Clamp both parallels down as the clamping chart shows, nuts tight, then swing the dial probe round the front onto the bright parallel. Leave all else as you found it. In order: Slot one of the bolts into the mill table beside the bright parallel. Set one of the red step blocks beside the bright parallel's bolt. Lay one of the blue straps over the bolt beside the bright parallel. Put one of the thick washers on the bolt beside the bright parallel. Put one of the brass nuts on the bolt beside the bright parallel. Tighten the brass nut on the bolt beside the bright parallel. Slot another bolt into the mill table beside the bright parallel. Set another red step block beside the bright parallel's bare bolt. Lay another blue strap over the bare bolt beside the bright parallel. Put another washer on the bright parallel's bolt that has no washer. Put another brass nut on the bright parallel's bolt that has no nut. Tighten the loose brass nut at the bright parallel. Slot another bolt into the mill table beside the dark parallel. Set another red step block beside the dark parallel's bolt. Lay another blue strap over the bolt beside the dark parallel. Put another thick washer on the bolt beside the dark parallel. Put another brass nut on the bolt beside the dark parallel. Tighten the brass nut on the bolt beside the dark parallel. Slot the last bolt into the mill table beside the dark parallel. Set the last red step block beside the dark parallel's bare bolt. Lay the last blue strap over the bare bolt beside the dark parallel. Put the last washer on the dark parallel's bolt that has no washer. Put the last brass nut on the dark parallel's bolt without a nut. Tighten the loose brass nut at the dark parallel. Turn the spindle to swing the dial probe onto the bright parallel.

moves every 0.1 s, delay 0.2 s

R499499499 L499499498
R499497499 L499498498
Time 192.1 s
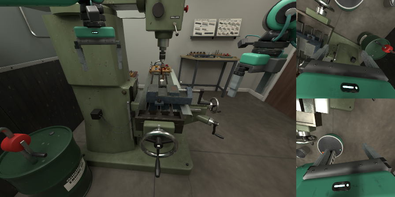C530 R586542334500600500597500522110e650529281 L461526352501600499402500478110e409488276 E487530

R499493498e500494501 L499494499e501496502
R499488498e500489500 L499489499e501490502
R499483498e500484500 L499484498e501484502
R499479498e499480501 L499479498e501481502
R499475499e499477501 L499474499e502479502
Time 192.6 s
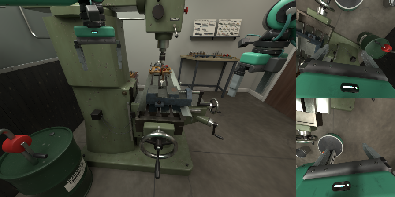C530 R586541334500600500597500522110e650529281 L461526352501600499402500478110e409487276 E487530

R499472499e498475501 L499472499e503479502
R499475499e499477501 L500476498e502480502
R499478499e499479501 L500478498e501480502
R500479499e500480501 L499479499e501481502
R500478498e499479501 L499478499e501481502
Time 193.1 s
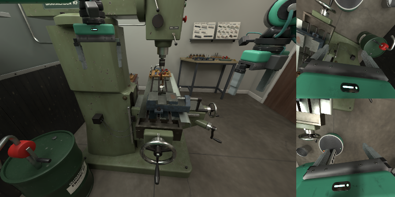C530 R586540334500600500597500522110e649529281 L461525351500600499402500478110e409488276 E487530

R499479498e500479500 L499480498e501481502
R499479498e499479501 L499479498e501481502
R499479499e499479501 L499480498e501481502
R499479499e499479501 L499479499e501481502
R499478499e499479501 L499478499e501481502
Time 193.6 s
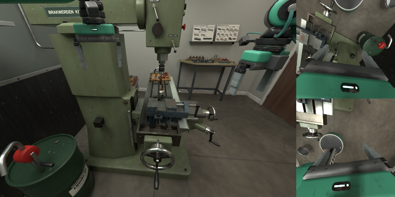C530 R586540334500600500597500522110e649528281 L461525352501600499402500478110e409487276 E487530

R499480498e500480501 L499480498e501481502
R499480498e500480501 L499481498e501481502
R499478498e499479501 L499479498e501481502
R499479499e499479501 L499479499e501481502
R499479499e500479501 L499479499e501481502
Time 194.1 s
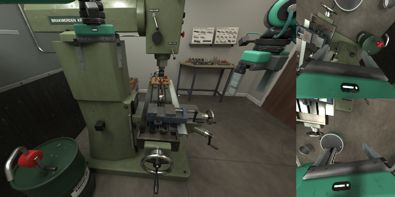C530 R586540334500600500597500522110e649528281 L461525351501600499402500478110e409487276 E487530

R499478498e499479501 L499478498e501480502
R499478498e500479501 L499479498e501480502
R499481498e500480501 L499482498e500480502
R499486498e501484500 L499486498e499483502
R499492499e500490500 L499492498e500490502
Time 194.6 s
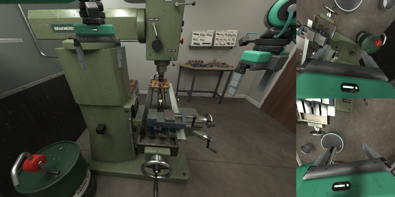C530 R586541334500600500597500522110e650529281 L461525352500600499402500478110e409487276 E487530

hold
L499499499
hold
hold
hold
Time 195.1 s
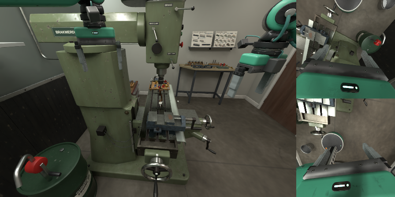C530 R586542334500600500597500522110e650529280 L461527352501600499402500478110e409488276 E487530

E505499
R499499498 E526497
E558493
E591489
E615485
E623484
E615485
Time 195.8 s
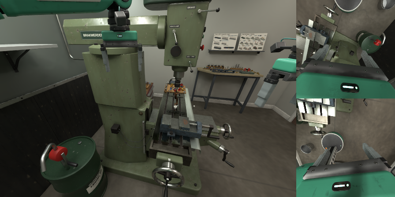C529 R605542315500600500600500503110e657530250 L486527357500600499400500498110e420488293 E498528

E589489
E554493
hold
hold
hold
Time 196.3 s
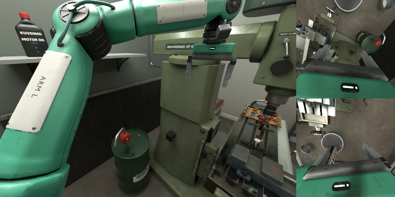C525 R635544248500600500586500450110e646531165 L557529346500600499414500551110e467490327 E530524

hold
hold
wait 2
B500498501
B499495502
B498492503
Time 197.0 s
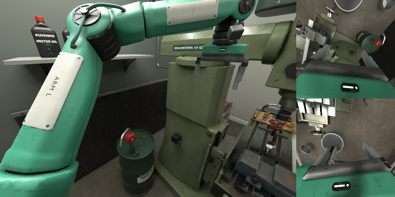C524 R636544243500600500585500447110e644531160 L560529344500600499415500553110e470490328 E532524

B498488504
B497485505
B497482506
B496479507
B496475508
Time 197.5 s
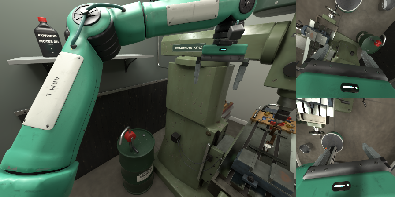C525 R636544243500600500585500447110e643531161 L561529344500600499415500553110e470490328 E532524

B495472510
B495469511
B494466512
B494463513
B493460514
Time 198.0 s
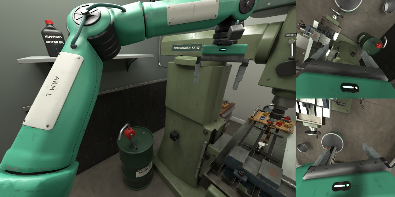C525 R636544243500600500585500447110e644531160 L561529344500600499415500553110e470490327 E532524

B493458514
B492455515
B492452516
B491449518
B491447518
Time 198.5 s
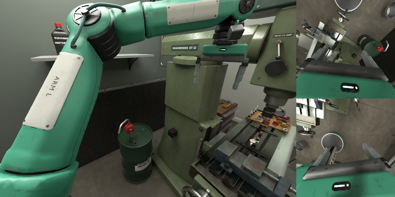C525 R636544243500600500585500447110e642531161 L561529344500600499415500553110e469490329 E532524

B491446519
B491443520
B490441520
B490439521
B490437522
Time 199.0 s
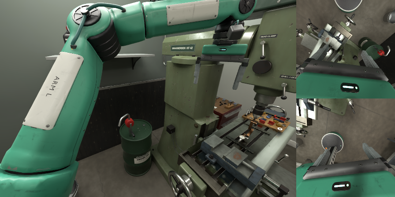C525 R636544243500600500585500447110e641531161 L561529344500600499415500553110e469490330 E532524

B489436522
B489434522
B489433523
B489432524
B488430524
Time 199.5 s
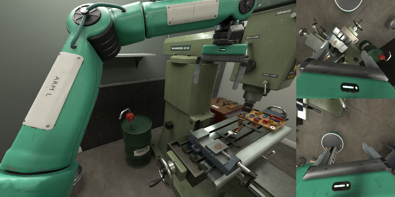C524 R636544243500600500585500447110e644531161 L561529344500600499415500553110e470490328 E532524

B489430524
B489429525
B489428525
B488427525
B488427525
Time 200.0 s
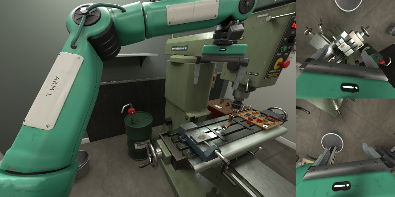C524 R636544243500600500585500447110e640531162 L561529344500600499415500553110e468490331 E532524

B488428525
L497499500 B488427525
B488427525
B488428525
B489428525
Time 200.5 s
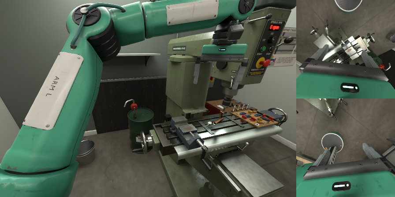C524 R636544243500600500585500447110e640531162 L560529344500600499415500553110e468490331 E532524

B489429524
B488429524
B488430524
B489432523
B489433523
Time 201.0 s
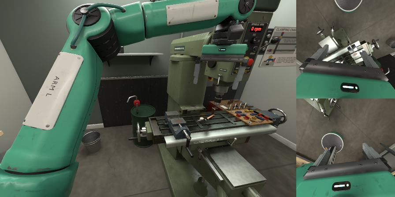C524 R636544243500600500585500447110e644531161 L560529344500600499415500553110e470490328 E532524

B490434523
B490435523
B490437522
B490439521
B490441520
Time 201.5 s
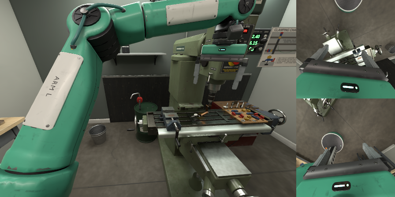C524 R636544244500600500585500447110e641531162 L560529344500600499415500553110e468490330 E532524

B490443519
B491445519
B491447518
B491450517
B492452517
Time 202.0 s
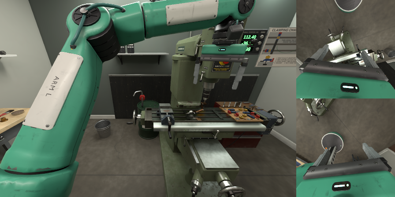C524 R636544244500600500585500447110e641531162 L560529344500600499415500553110e468490330 E532524

B493455516
B493458515
B493461514
B493463513
B494466511
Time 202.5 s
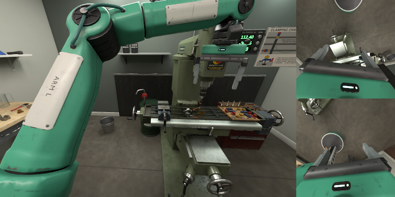C524 R636544244500600500585500447110e641531162 L560529344500600499415500553110e468490330 E532524

B495469510
B495471510
B496475509
B496479507
B497482506
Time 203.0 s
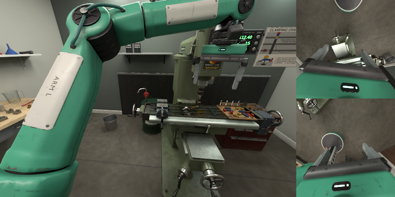C524 R636544244500600500585500447110e643531161 L560529344500600499415500553110e469490328 E532524

B497485506
B498488504
B498491503
B499495502
hold
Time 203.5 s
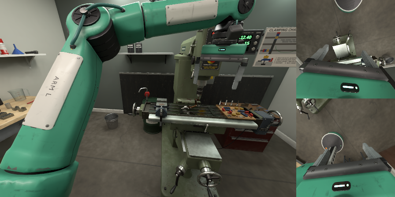C524 R636544244500600500585500447110e643531161 L560529344500600499415500553110e469490328 E532524

hold
hold
hold
hold
hold
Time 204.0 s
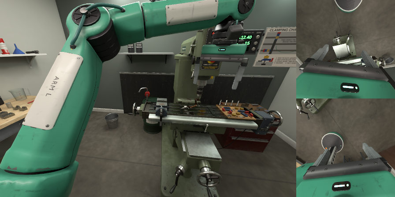C525 R636544243500600500585500447110e644531160 L560529344500600499415500553110e470490328 E532524

B502498500
B505495501
B508492501
B510489501
B514485502
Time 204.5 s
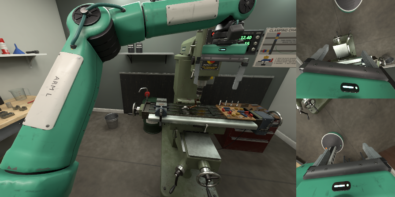C524 R636544243500600500585500447110e644531161 L561528344500600499415501553110e470490328 E532524

B517482503
B519479503
B522476503
B526473503
B528471503
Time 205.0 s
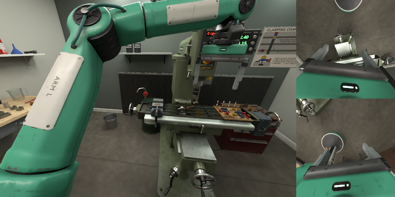C524 R636544243500600500585500447110e642531160 L561529344500600499415500553110e469490327 E532524

B531468504
B533465505
B536462505
B537461505
B540458505
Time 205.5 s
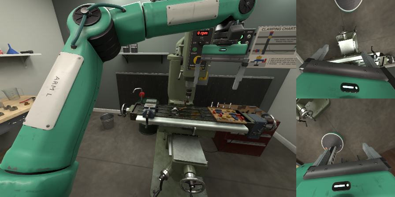C524 R636544243500600500585500447110e641531160 L561529344500600499415500553110e468490327 E532524

B542456506
B543455506
B544453506
B546451506
B548450506
